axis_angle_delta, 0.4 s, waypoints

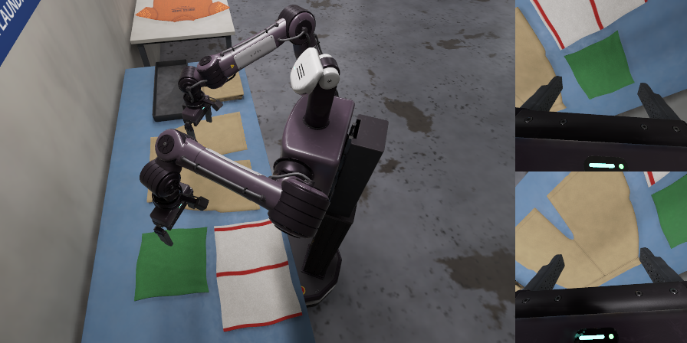R 441 47 358, 0 0 -100, 0 100 0, 110. L 314 409 385, 1 0 -100, 2 100 0, 110. Base. Camera -13 682 1105, 21 -57 -80, -94 -35 0

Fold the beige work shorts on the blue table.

right position: 0.0 0.0 0.0; rotation: 0.65 -0.75 0.12 0.1
left position: 8.4 1.6 -7.9; rotation: -0.03 -0.55 -0.84 25.3
base: 0.0 0.0 0.0
